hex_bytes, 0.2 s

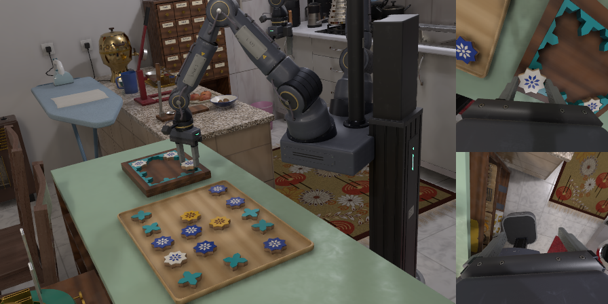R 181 378 1987, 0 100 0, 64 0 77, 110. L -202 625 1543, 0 100 0, -77 0 64, 56. Base. Camera 694, -4 36 93, 99 11 0

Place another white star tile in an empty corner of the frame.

8008008008008008000007BB87084F80080080085E800800800
